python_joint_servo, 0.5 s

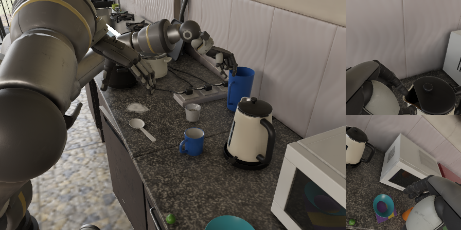R joints 158 24 -74 113 -74 104 -87, 432 6 1288, 0 0 -100, 100 0 0, 81, tips 13 -10 103, 18 89 104, 3 90 105, -11 90 102, -24 88 86. L joints 128 71 -91 87 91 -55 55, 718 386 1145, 26 -53 -80, -90 -43 -1, 10, tips 13 -23 103, 14 -54 104, 5 -37 61, -9 -34 54, -18 -33 49. Torso joints 182. Camera 536 -542 1563, -1 85 -53, 100 1 -1
right.servo_j([2.751, 0.417, -1.298, 1.979, -1.297, 1.816, -1.525])
right.gripper.move(0.081)
right.move_thumb(0.013, -0.010, 0.103)
right.move_index(0.018, 0.089, 0.104)
right.move_middle(0.003, 0.090, 0.105)
right.move_ring(-0.011, 0.090, 0.102)
right.move_little(-0.024, 0.088, 0.086)
left.servo_j([2.242, 1.246, -1.587, 1.520, 1.589, -0.961, 0.962])
left.gripper.move(0.010)
left.move_thumb(0.013, -0.023, 0.103)
left.move_index(0.014, -0.054, 0.104)
left.move_middle(0.005, -0.037, 0.061)
left.move_ring(-0.009, -0.034, 0.054)
left.move_little(-0.018, -0.033, 0.049)
torso.move(0.182)

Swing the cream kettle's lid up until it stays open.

right.servo_j([2.748, 0.418, -1.299, 1.980, -1.298, 1.815, -1.525])
left.servo_j([2.168, 1.198, -1.616, 1.443, 1.594, -0.810, 1.033])
left.gripper.move(0.020)
left.move_thumb(0.013, -0.017, 0.104)
left.move_index(0.012, -0.062, 0.105)
left.move_middle(0.005, -0.037, 0.063)
left.move_ring(-0.009, -0.034, 0.056)
left.move_little(-0.018, -0.033, 0.051)
